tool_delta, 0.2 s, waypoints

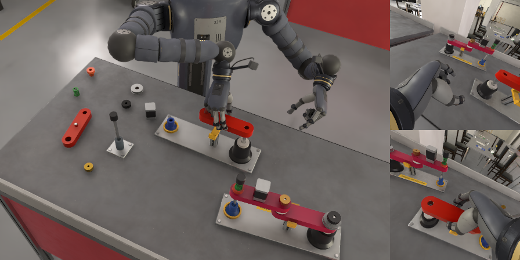R 148 919 815, 26 96 -13, -42 0 -91, 41, tips 16 19 124, 24 75 125, 7 75 125, -10 43 56, -22 42 51. L 396 935 848, -71 65 -27, -35 0 94, 40, tips 15 -9 124, 15 -84 126, 6 -43 74, -10 -40 66, -21 -39 59. Base. Camera 1077, 4 77 64, 100 -5 0

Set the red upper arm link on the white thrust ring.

R496500513501502500486t505541484i497477494m499479493r500499500l501498501 L500501500500500500501t500500500i500500500m500500498r500500500l500499499 B500500500
